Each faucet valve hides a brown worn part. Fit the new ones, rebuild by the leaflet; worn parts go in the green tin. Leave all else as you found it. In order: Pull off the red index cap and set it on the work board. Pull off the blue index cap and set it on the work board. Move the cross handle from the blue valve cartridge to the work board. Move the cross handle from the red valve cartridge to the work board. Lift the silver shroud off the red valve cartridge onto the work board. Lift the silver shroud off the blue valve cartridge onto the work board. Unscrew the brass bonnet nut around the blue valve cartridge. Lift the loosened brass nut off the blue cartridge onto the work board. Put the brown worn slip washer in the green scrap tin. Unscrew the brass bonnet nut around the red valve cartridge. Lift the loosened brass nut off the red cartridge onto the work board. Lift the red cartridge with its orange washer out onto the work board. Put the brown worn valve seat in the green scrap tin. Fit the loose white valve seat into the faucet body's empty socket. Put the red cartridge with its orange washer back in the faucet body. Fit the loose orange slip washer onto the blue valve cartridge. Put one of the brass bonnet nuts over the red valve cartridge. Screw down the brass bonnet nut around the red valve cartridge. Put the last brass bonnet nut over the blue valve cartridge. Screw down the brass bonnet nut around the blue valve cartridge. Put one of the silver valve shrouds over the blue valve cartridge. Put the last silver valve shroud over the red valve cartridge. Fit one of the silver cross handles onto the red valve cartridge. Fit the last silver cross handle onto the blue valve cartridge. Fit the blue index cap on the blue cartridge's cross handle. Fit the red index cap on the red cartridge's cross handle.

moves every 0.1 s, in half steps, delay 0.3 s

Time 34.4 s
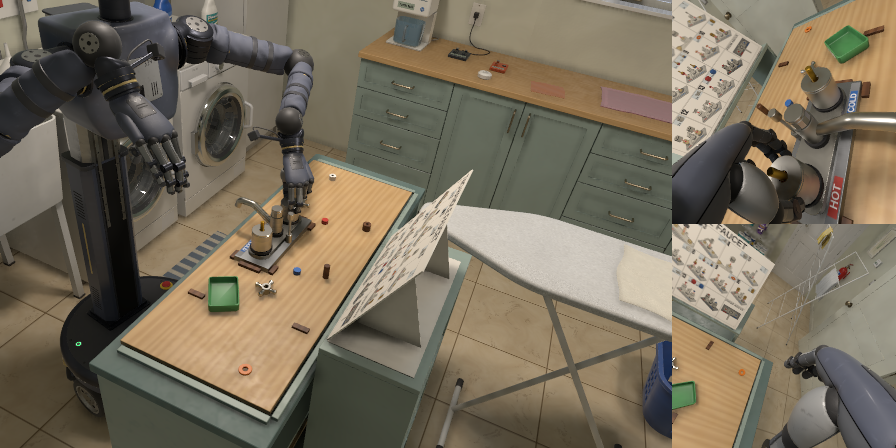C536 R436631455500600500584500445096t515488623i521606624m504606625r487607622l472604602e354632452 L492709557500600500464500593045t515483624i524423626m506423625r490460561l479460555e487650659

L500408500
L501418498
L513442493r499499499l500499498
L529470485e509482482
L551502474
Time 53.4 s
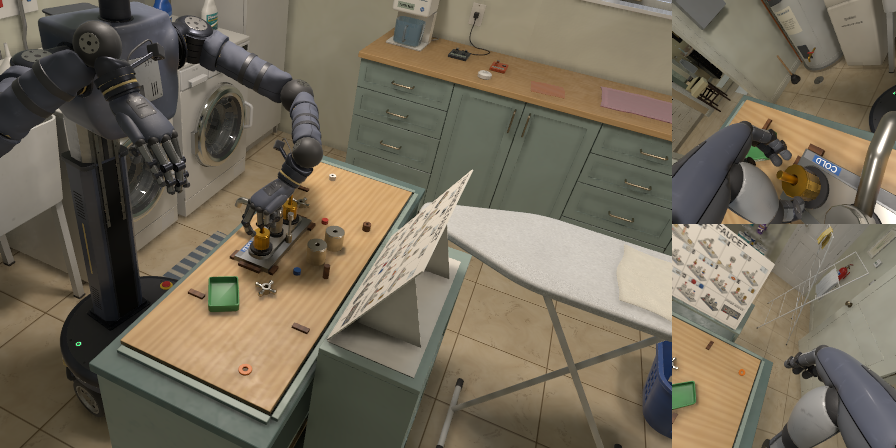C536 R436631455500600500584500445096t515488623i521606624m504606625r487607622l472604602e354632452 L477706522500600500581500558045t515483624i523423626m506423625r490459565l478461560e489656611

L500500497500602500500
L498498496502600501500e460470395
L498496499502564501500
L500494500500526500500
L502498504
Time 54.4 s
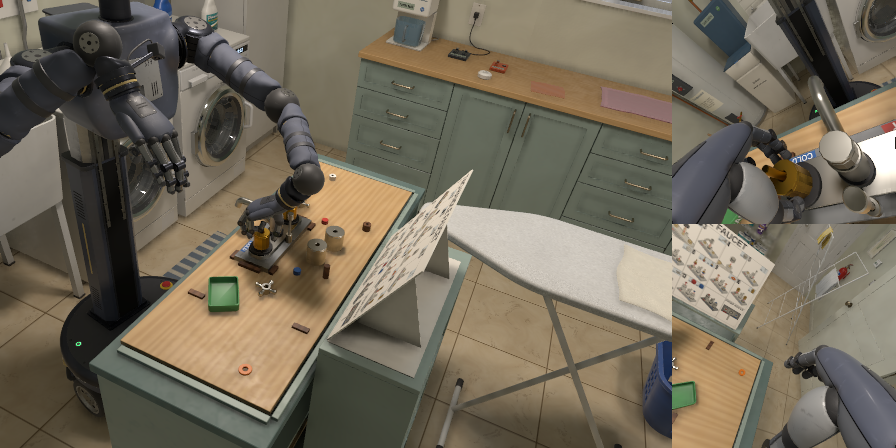C536 R436631455500600500584500445096t515488623i521606624m504606625r487607622l472604602e354632452 L477712522500600500599500484041t515481624i524425626m506425625r490460566l479461560e480653588

Lt504459482i498520494m499520492r500500497
Lt504459482i498522493m500522492r500500497l501499497
hold
Lr500500497l500500498
Li496520494m499521492r500499497l500500498
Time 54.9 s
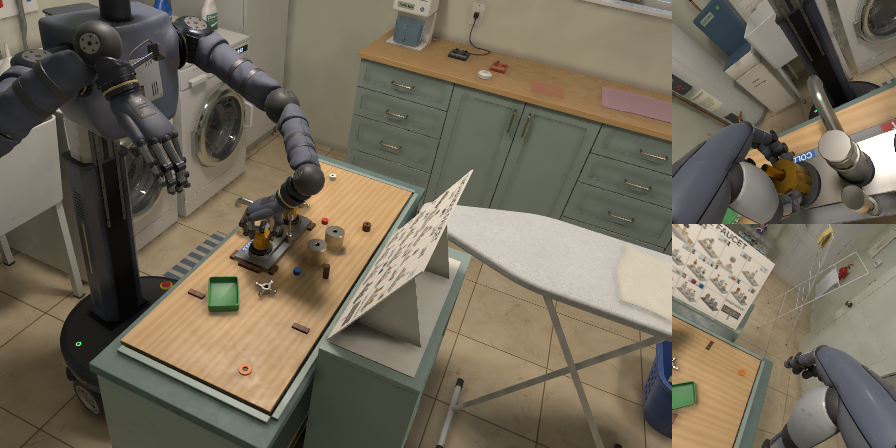C536 R436631455500600500584500445096t515488623i521606624m504606625r487607622l472604602e354632452 L477712522500600500599500484032t516475624i524429625m505428625r490460562l479461557e480653588

Lt503462484m499519493l500500498
L499498502500498500500t503464486i497518495m499518493r500499498l500499498
L497500500500490500500t503466487i498517495m500517494r500499498l500499498
L497500500500482500500t503467488
L497500500500478500500t503468488i497516495m500516494r500499499l500499499
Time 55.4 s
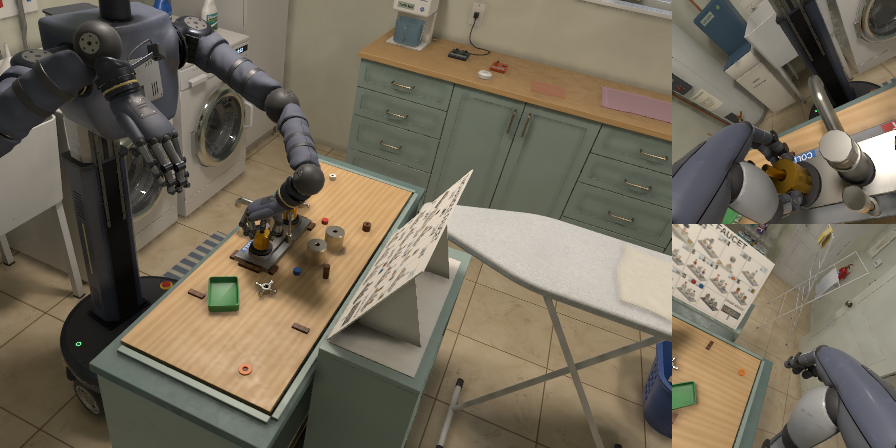C536 R436631455500600500584500445096t515488623i521606624m504606625r487607622l472604602e354632452 L477712522500600500599500484032t516476624i524430625m506429625r490459558l479460553e480653588

L499500502500478500500t504469489i497515496r500499499l500499499
L498500499500478500500
L498500499500478500500t507470490i497514497m500516495r500499499
L498498499500486500500t509470490
Lm499515495
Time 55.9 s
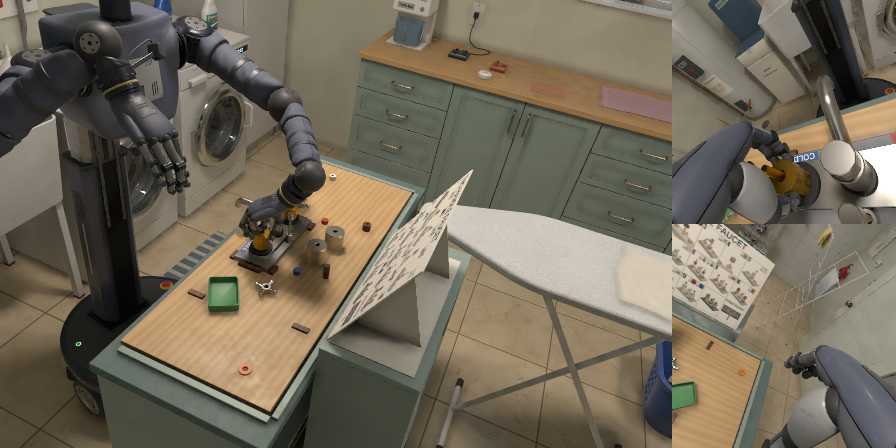C536 R436631455500600500584500445096t515488623i521606624m504606625r487607622l472604602e354632452 L477712522500600500600500500032t511476624i525431625m506428625r490458556l478459551e483655593

Lt511471490i497512496
Lt512472491m499515495
hold
L500500497500496500500t513470490i497513496m500516494
L500500497500494500500t513468489i497514496
L500500497500494500500t513468488m499517494
L500500497498492499500t513467488i496515496
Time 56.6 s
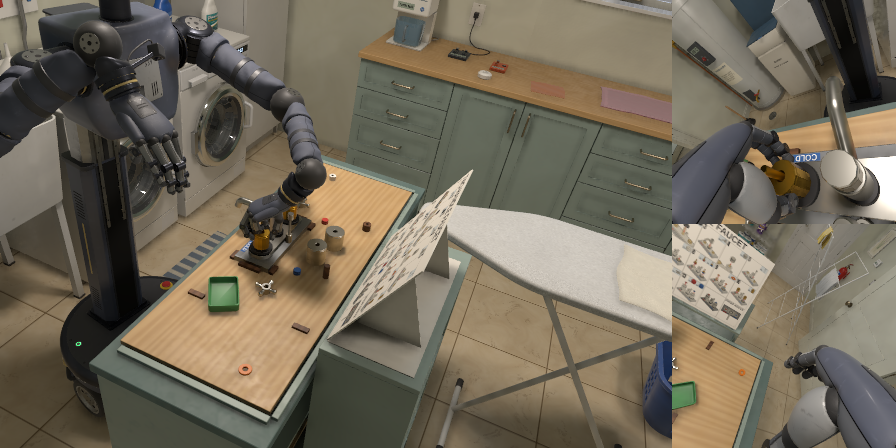C536 R436631455500600500584500445096t515488623i521606624m504606625r487607622l472604602e354632452 L477712522500600500600500508032t510476624i525431625m506428625r490457556l478458551e483656595

Lt514467488
L500498497500494500500
L498500496500492500500
L498500496500492500500t515468488
hold
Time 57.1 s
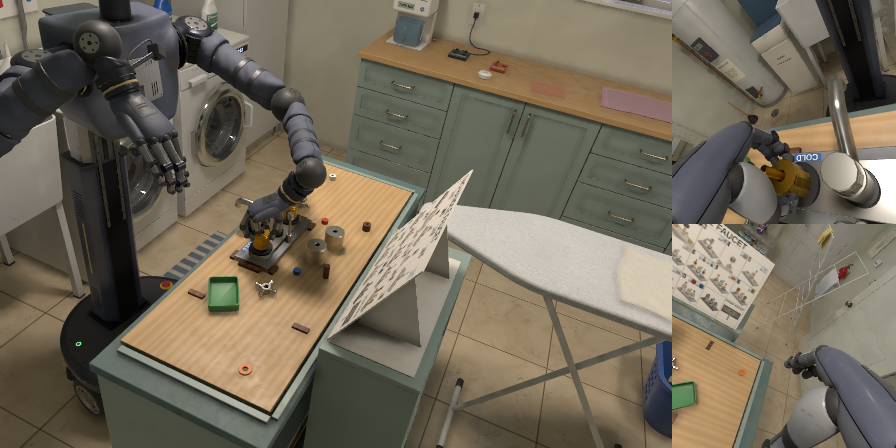C536 R436631455500600500584500445096t515488623i521606624m504606625r487607622l472604602e354632452 L477712522500600500599500511031t510476624i525431625m506428625r490457556l478458551e484656596

hold
Lt516468488m500516494
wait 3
L500500497500494500500t516467487i496516495
hold
hold
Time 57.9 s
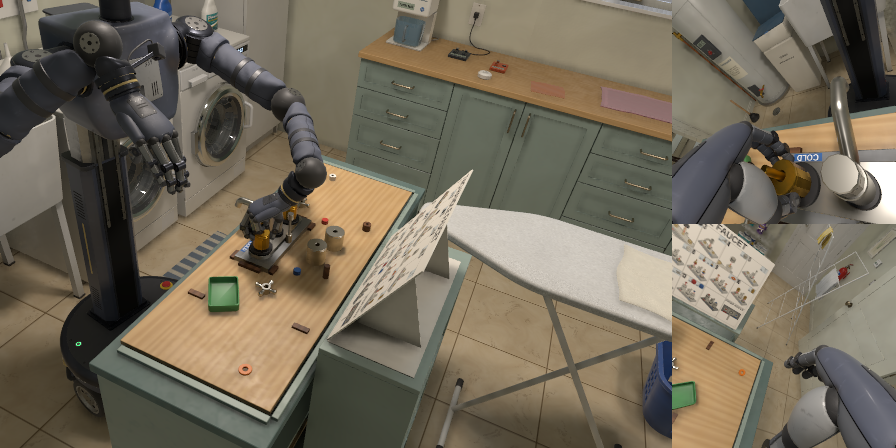C536 R436631455500600500584500445096t515488623i521606624m504606625r487607622l472604602e354632452 L477712522500600500599500513032t513476624i525431625m506429625r490457556l478458551e484656596

hold
hold
hold
Lt516466487i496517495
hold
hold
L500500497500494500500
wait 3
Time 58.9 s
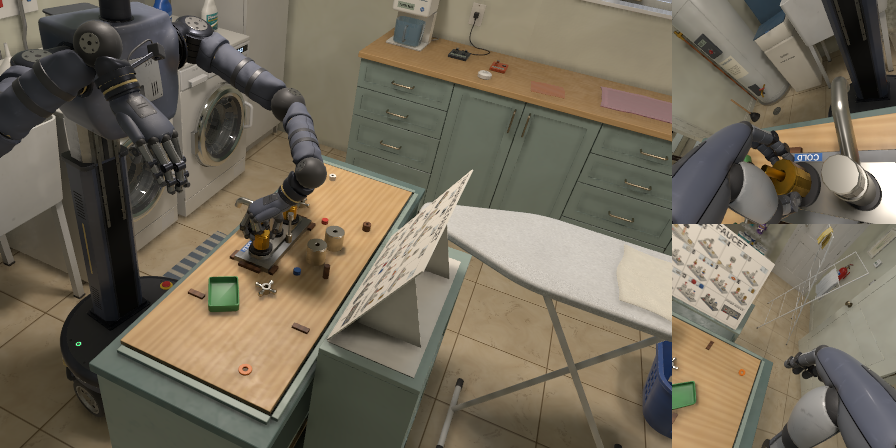C536 R436631455500600500584500445096t515488623i521606624m504606625r487607622l472604602e354632452 L477712522500600500599500514032t514477624i525431625m506429625r490457556l478458551e484656596

hold
Lt517466487i495517495
L500500497498494499500
hold
Lt509469488
Lt493481493i498515495m500516494
Lt485497500i500508497m500510496
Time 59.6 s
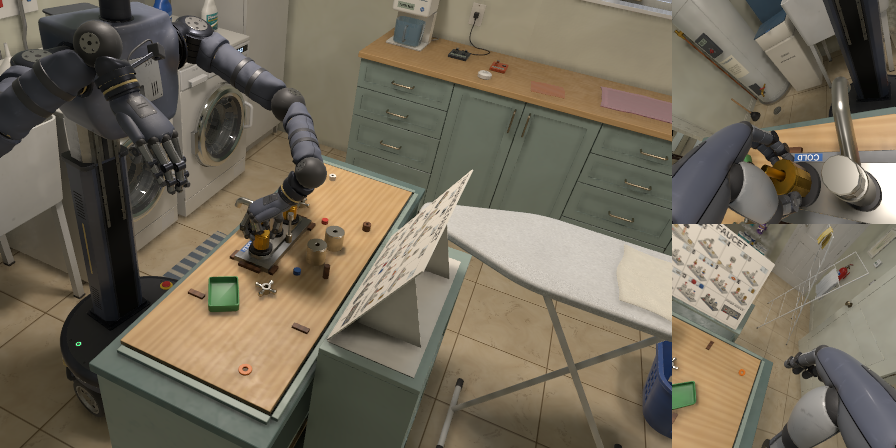C536 R436631455500600500584500445096t515488623i521606624m504606625r487607622l472604602e354632452 L477712523500600501599500515027t527472623i524431625m506429625r490457556l478459551e484657597

L513498493t485507505i500504499m501506498
L515498491498496499500t485513507i500501500m501503499
Lt486511508i500505500m501507499
Lt485514508i500504500m500506499
Lt485517509i501502500m500504500
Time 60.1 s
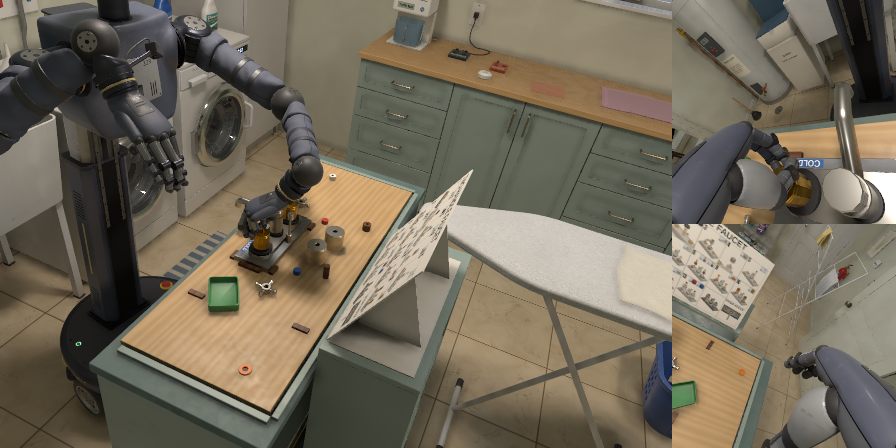C536 R435630456500600500584500445096t515488623i521606624m504606625r487607622l472604602e354632452 L475712523500600500599500516000t531446613i522438624m506435624r490457556l478458551e484657598

Lt484519508i501500500
Lt488520508m500502499r500500501l500500501
L519496492t488521509i500498501m500501500r500501502
L519488492t488524509i500497501m500499500r500502506l501502505
L519482492t487525509i500496501m500499500r500503506l501502507
L518478493t486525508r500501507e507478498
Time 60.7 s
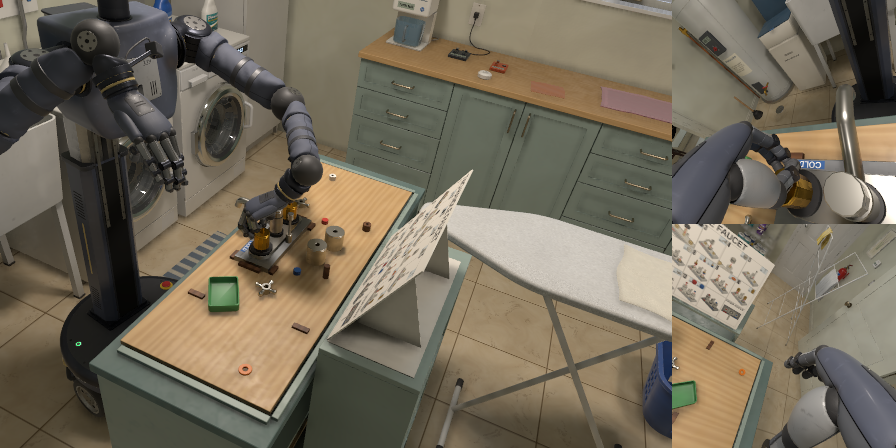C536 R435630456500600500584500445096t515488623i521606624m504606625r487607622l472604602e354632452 L475711523500600500598500517000t532447615i524439624m506435625r490457556l478458551e484657598

L519470492t483529508l500501504
L511480493t480525504i500497500m500499500r500500502l500500502
L502492497t487519500i500489500m500490500r500500502
Lt497507499
Lt502500500m500493500
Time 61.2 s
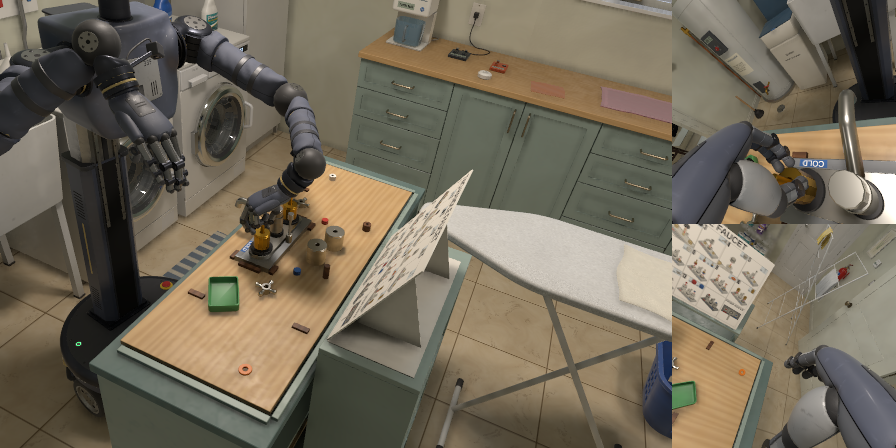C536 R436631455500600500584500445096t515488623i521606624m504606625r487607622l472604602e354632452 L477706522500600500598500518026t519475625i524434626m506433625r490460565l478461559e486653598

Lt503497500
Lt502498500
hold
hold
hold
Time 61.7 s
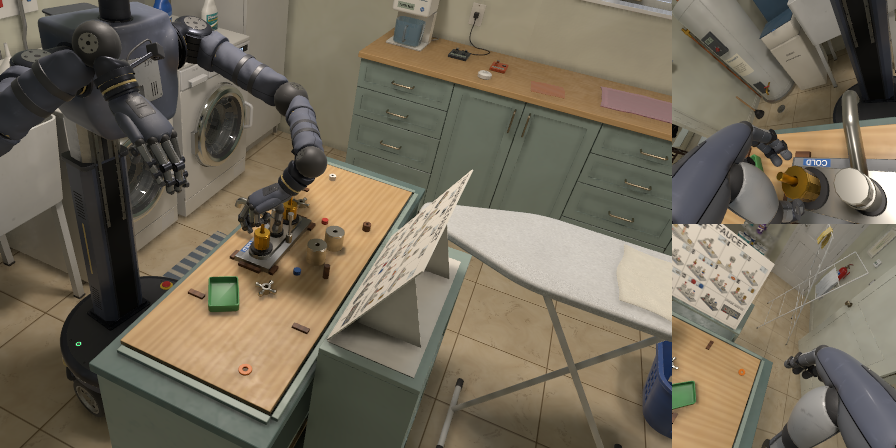C536 R436631455500600500584500445096t515488623i521606624m504606625r487607622l472604602e354632452 L477705522500600500598500518046t514484625i524424626m506423626r490460566l478461560e486653598

hold
hold
L500524500
L500546500500506500500
L500538500500538500500
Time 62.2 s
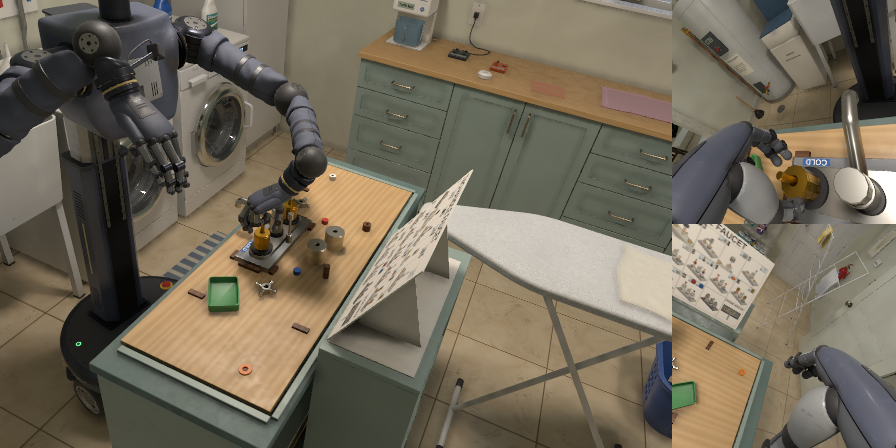C536 R436631455500600500584500445096t515488623i521606624m504606625r487607622l472604602e354632452 L477705522500600500598500518045t515484625i524424626m506423626r490460566l478461560e486653598

L500514500500564500500
L498498499500550500500
hold
L499498502500504500500
L500500503t500495500i500505500m500505500
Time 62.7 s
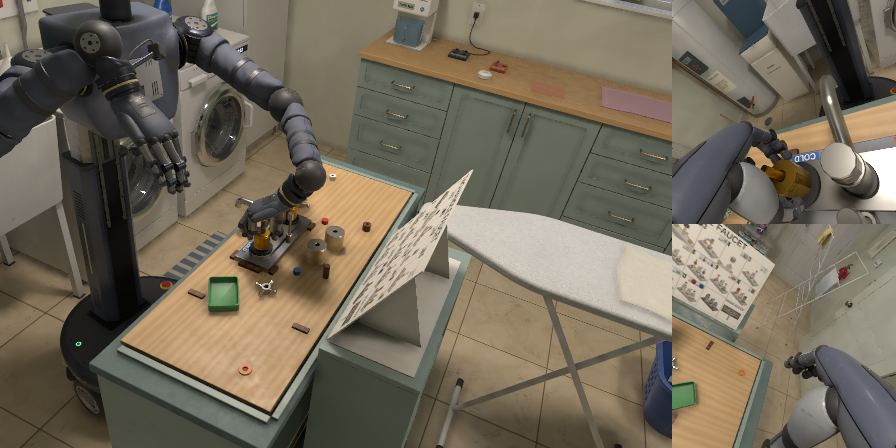C536 R436631455500600500584500445096t515488623i521606624m504606625r487607622l472604602e354632452 L477712522500600500599500489045t515484625i524423626m506423626r490460566l478461560e481654589

Lt500488500i500511500m500511500
Lt501489498i499506499m500506498r500500499l501500499
Lt500500499i500503500m500501500l501500500
Lt501485496i499508498m500508497l500500499
Lt502469491i498516496m499516495r500500497l500500498
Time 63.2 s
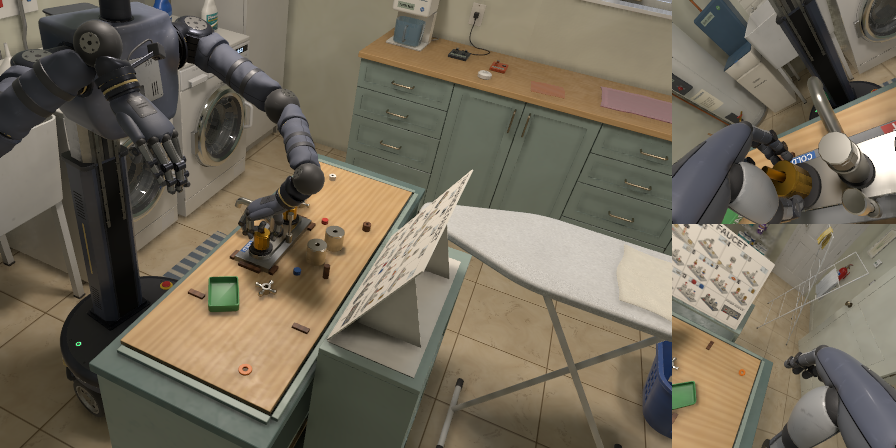C536 R436631455500600500584500445096t515488623i521606624m504606625r487607622l472604602e354632452 L477712522500600500599500484035t515479625i524430626m506428626r490460566l478461560e480654588

Lt505455481i497523492m499523491
Lr500500497l501500497
Lt505456481r500500497
Lt504457481l501499498
Lt504460483i497521493m499521492r500500497l500500498
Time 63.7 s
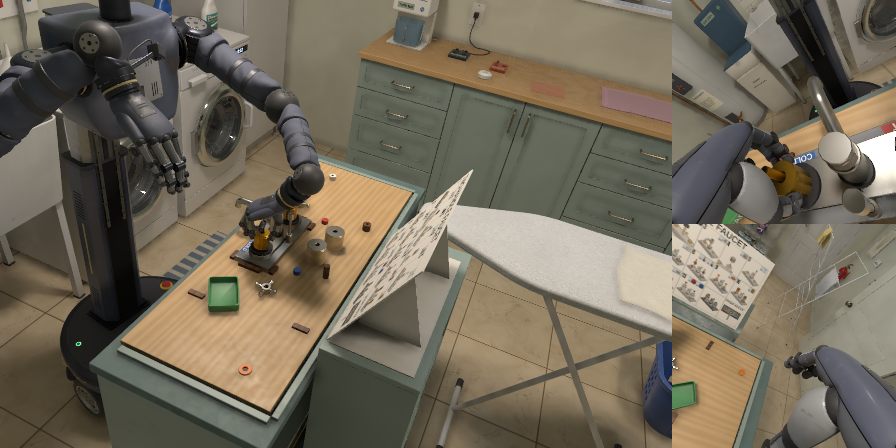C536 R436631455500600500584500445096t515488623i521606624m504606625r487607622l472604602e354632452 L477712522500600500599500484032t515477624i524432625m506430625r490460563l479461557e480654588

Lt503463486i498519494m499519493l500500498
Lt503466488i498517495m499517494r500500497l500500498
L498498499500498500500t502469490i498515496m500516495l500499498
L498500499500490500500t502472491i497514496m500514495r499499498l500499498
L498500499500482500500t502474492i498513496
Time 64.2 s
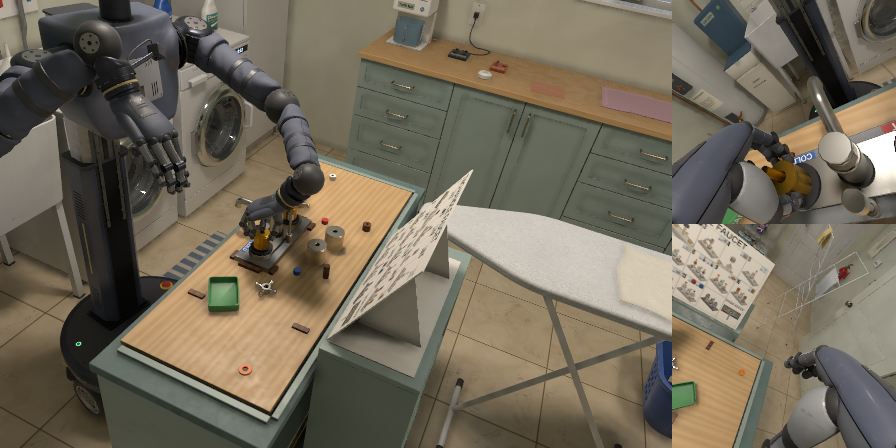C536 R436631455500600500584500445096t515488623i521606624m504606625r487607622l472604602e354632452 L477712522500600500599500484032t515477624i525432625m506430625r491460559l479460554e480654588

L500500500500478500500t502475493i498512497m499513496l500499499
L498500499500478500500t503474492m499514495r500498499
L500500497500478500500t505471491i497513496m499515494e511498521
L500500497500478500500
L498498499500486500500t508470491i497514496m500516494
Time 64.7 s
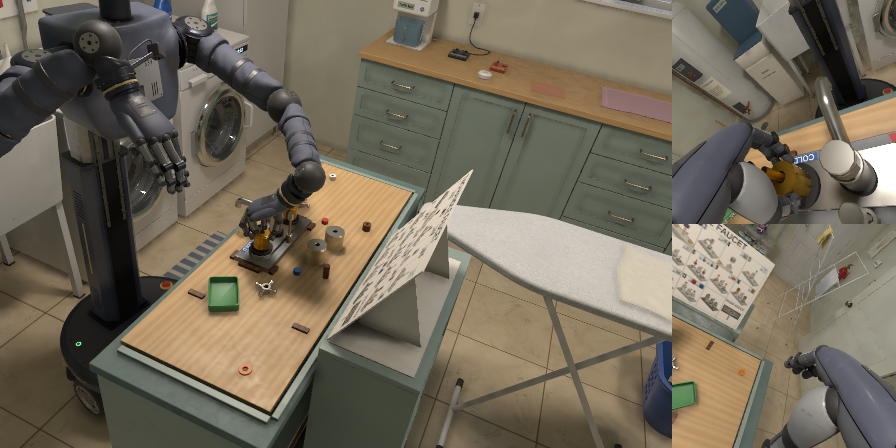C536 R436631455500600500584500445096t515488623i521606624m504606625r487607622l472604602e354632452 L477712522500600500600500497032t512478624i525432625m506429626r490459557l478459551e482655591

Lt510469490
Lt511468490i497514496m500517494
Lm499517494
hold
L500498497500496500500t512468490
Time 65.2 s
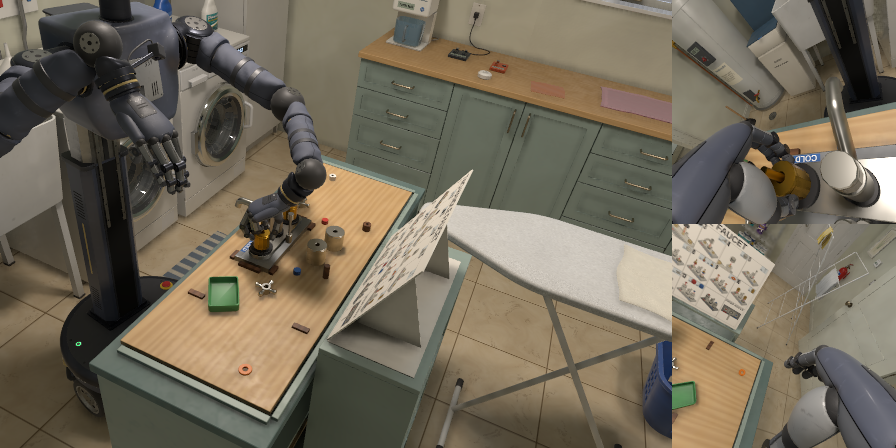C536 R436631455500600500584500445096t515488623i521606624m504606625r487607622l472604602e354632452 L477712522500600500600500508032t510477624i525433625m507429625r490458556l478458551e484655595

L500500497500494500500
hold
L500498497498494499500t513469490m500516494
hold
L500500497500494500500
L500500497500494500500
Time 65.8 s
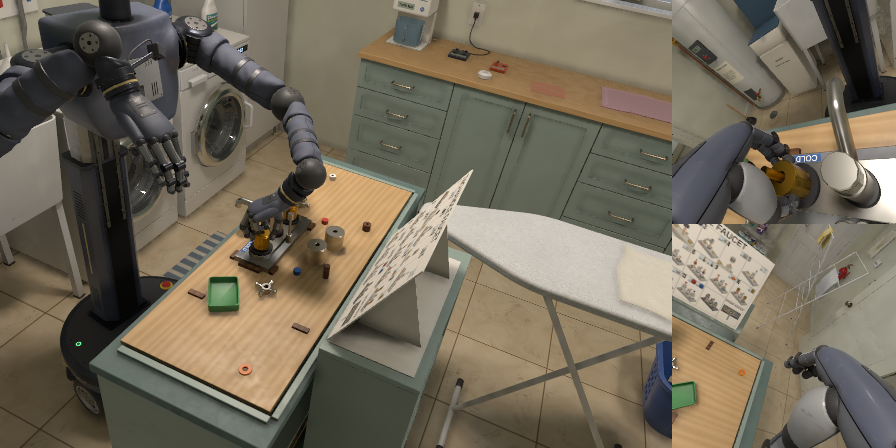C536 R436631455500600500584500445096t515488623i521606624m504606625r487607622l472604602e354632452 L477712522500600500600500510032t511477624i525432625m506429625r490458556l478458551e484655596

L500498497500494500500t514470490
hold
hold
hold
Lt514469489i496515495
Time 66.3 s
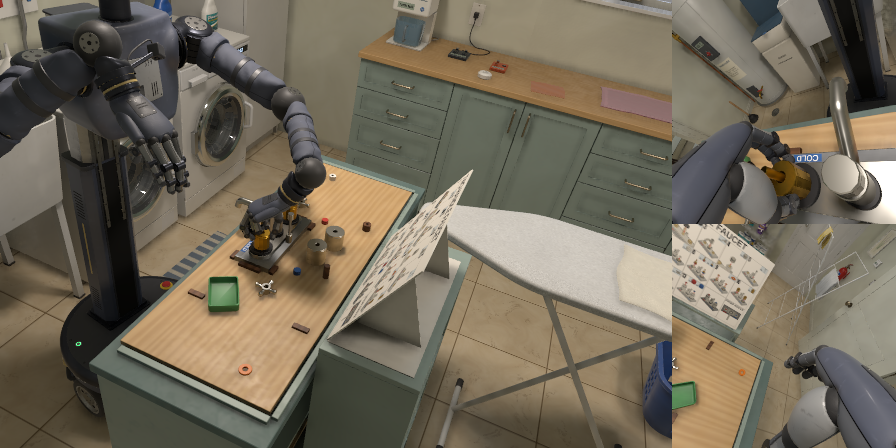C536 R436631455500600500584500445096t515488623i521606624m504606625r487607622l472604602e354632452 L477712522500600500599500512032t512478624i525432625m507429625r490458556l478458551e484655596

L501500498500494500500
hold
hold
Lt513468489i496516495m499517494
hold
L500498497500494500500
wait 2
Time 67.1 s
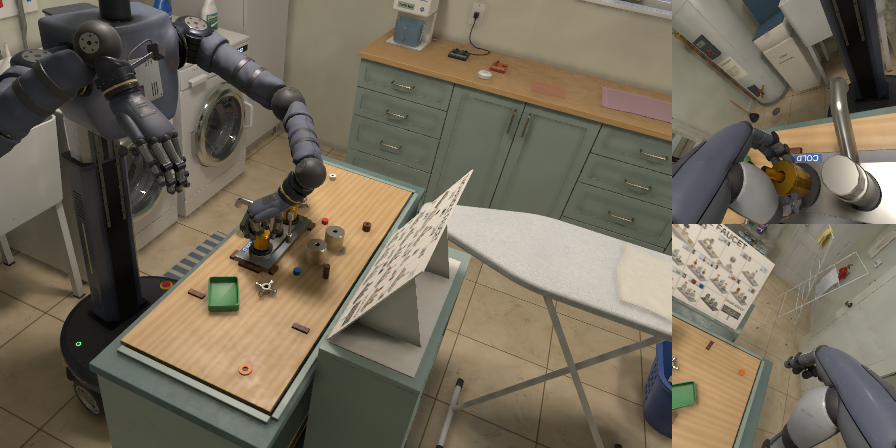C536 R436631455500600500584500445096t515488623i521606624m504606625r487607622l472604602e354632452 L477712522500600501599500513032t514478624i525432625m506429625r490458556l478458551e484655596

hold
hold
Lt514468489m499516494
L500500497498494499500
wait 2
L500500497500494500500
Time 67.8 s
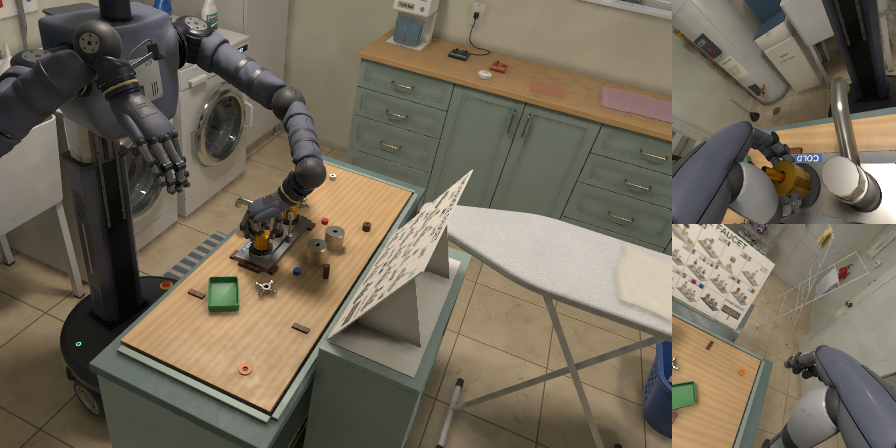C536 R436631455500600500584500445096t515488623i521606624m504606625r487607622l472604602e354632452 L477712522500600501599500514032t514478624i525432625m506429625r490458556l478458551e484656597

hold
hold
hold
hold
hold
hold
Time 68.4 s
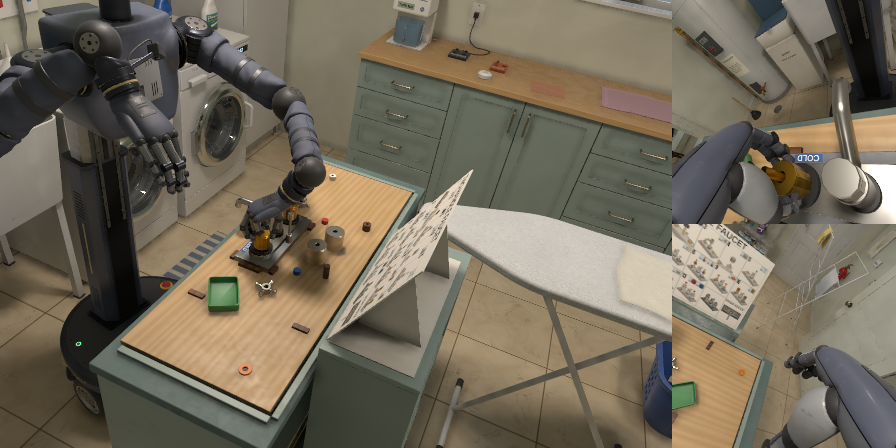C536 R436631455500600500584500445096t515488623i521606624m504606625r487607622l472604602e354632452 L477712522500600500599499515032t514478624i525432625m506430625r490458556l478458551e484656597

Lt515467488
L501498498500494500500
hold
L500500497
Lt500473491i497516495m500517494
L505498494t489485495
Lt484492498i499509497m501511496
Lt485502502i500505498m501507497
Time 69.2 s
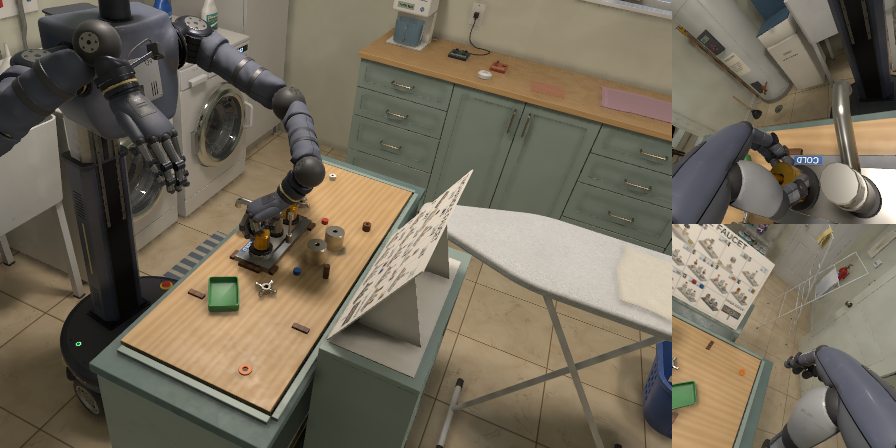C536 R435631456500600500584500445096t515488623i521606624m504606625r487607622l472604602e354632452 L476712523500600501599500517014t534463620i523435625m505432625r490458556l478458551e484656598

Lt489504503i500504499m501506498
L513490493t489508504i500501500m500504499r500500502l500500501
L513482493t488515506i500497501m500501500r500501504l501503503
L513476493t487519506i500494501m500498500r500501506l501502507
L511476493t486519506i500494501r500501504
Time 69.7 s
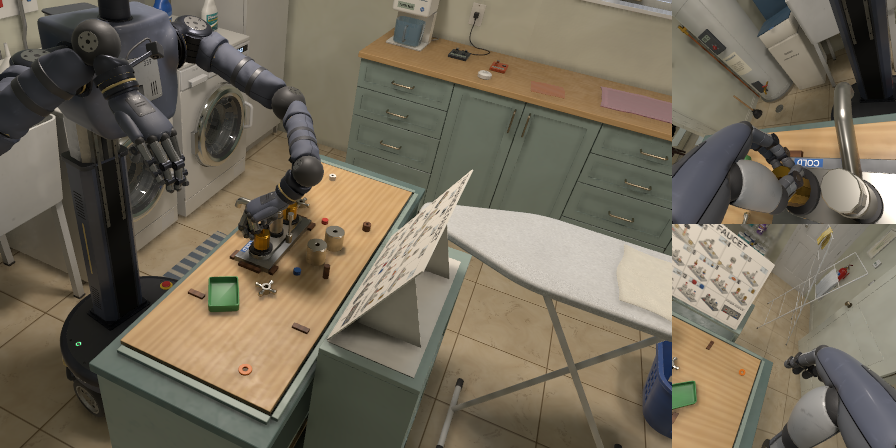C536 R435630456500600500584500445096t515488623i521606624m504606625r487607622l472604602e354632452 L475712523500600501598500518005t533455618i523438624m506433625r490458556l478458551e485656598

L511478493t483520505l500500504
L506484495t483518502i500497500m500498500r500500502
Lt489513499i500492500m500492500l500500502
Lt497505499r500500502
L499498504t502500500r500500502
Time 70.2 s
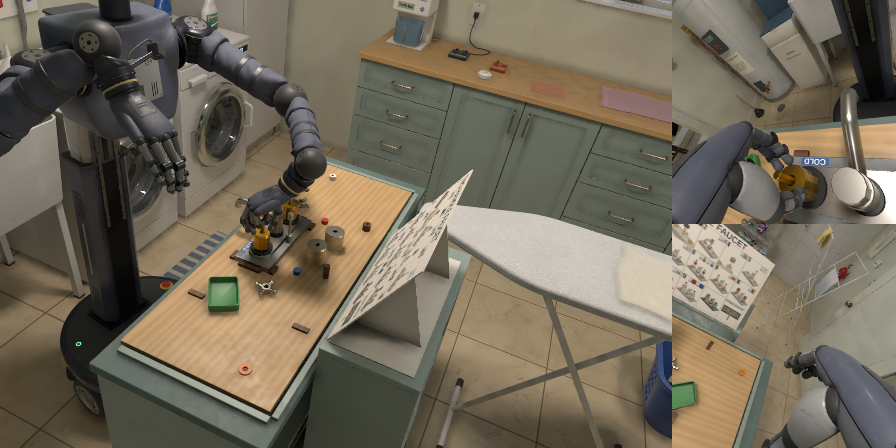C536 R436631455500600500584500445096t515488623i521606624m504606625r487607622l472604602e354632452 L477706521500600500598500518034t516479625i523430626m506431625r490459563l479461558e486653598

hold
Lr500501501
Lr500501501
hold
hold
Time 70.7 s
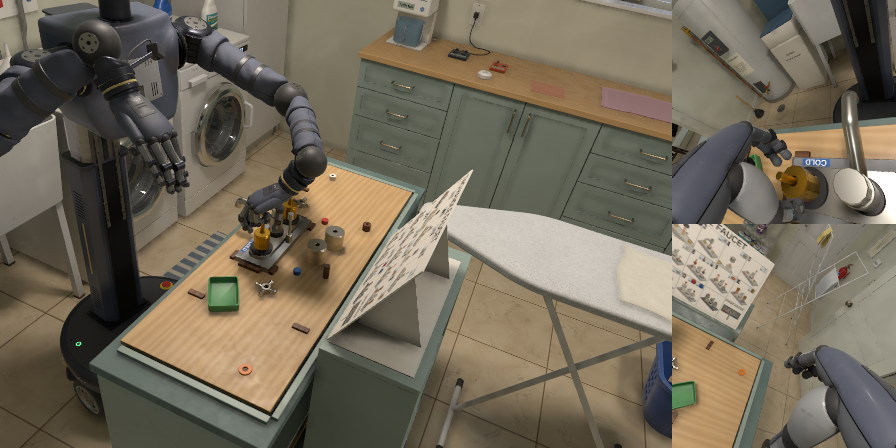C536 R436631455500600500584500445096t515488623i521606624m504606625r487607622l472604602e354632452 L477705522500600500598499518046t515484625i523423626m506423625r490459565l479461560e486653598

L499524502
L500546500500506500500
L500538500500538500500
L501512498500566500500
L498500499500552500500
Le493486479
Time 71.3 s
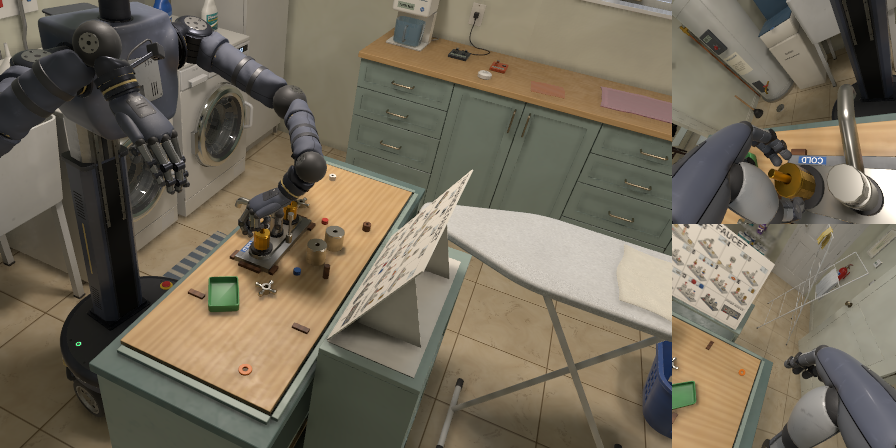C536 R436631455500600500584500445096t515488623i521606624m504606625r487607622l472604602e354632452 L477711522500600500599500514046t515483625i523423626m506423625r490460566l479461560e483656595

hold
Lt500495500i500504500m500504500
Lt500488500i500512500m500512500
Lt501489498i500505499m500505499r500500499l500500499
Lt502475493i499511497m500510496r500500497l500500497
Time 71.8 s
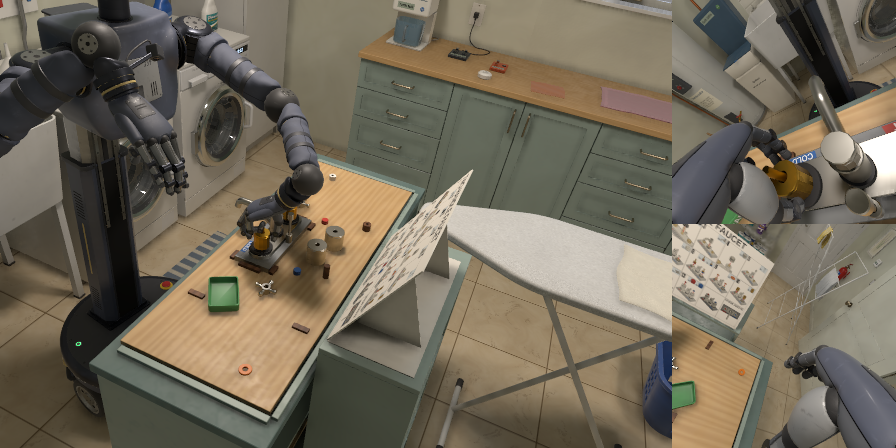C536 R436631455500600500584500445096t515488623i521606624m504606625r487607622l472604602e354632452 L477712522500600500599500485045t515483625i523423626m506423625r490460566l479461560e480653588

Lt504461484i498517494m499517492
L498498499t504458482i498519494m499520492r500500497l501500497
Lt504458482i498521494m499521492r500500497l501499498
Lm500522492l501499498
Lr500500497l500500498
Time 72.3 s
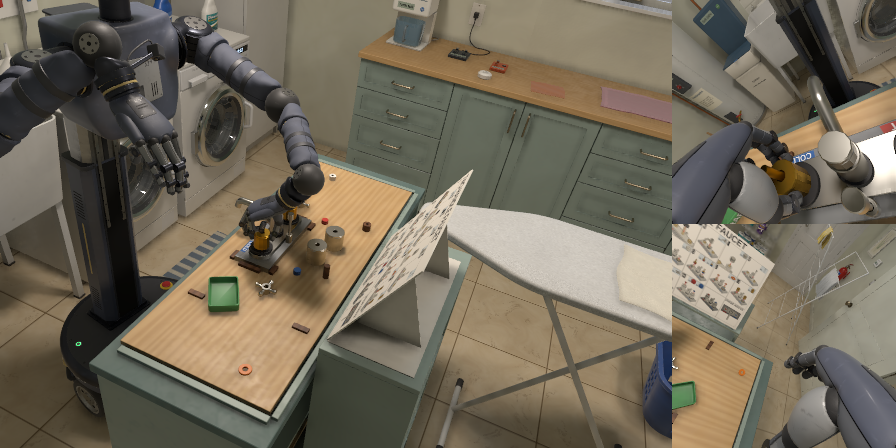C536 R436631455500600500584500445096t515488623i521606624m504606625r487607622l472604602e354632452 L477712522500600500599500485032t516476624i524430625m506428624r490460564l478461558e480653588

Lt504459482i497520494m500520492l500500498
Lt503462485i497517495m499518493r500499497l500500498
Lt502467487i497515495m499516494l500499498
L497498500500492500500t502468489i498514496m499515495r500499498l500499498
L497498500500482500500t501470489r499499498
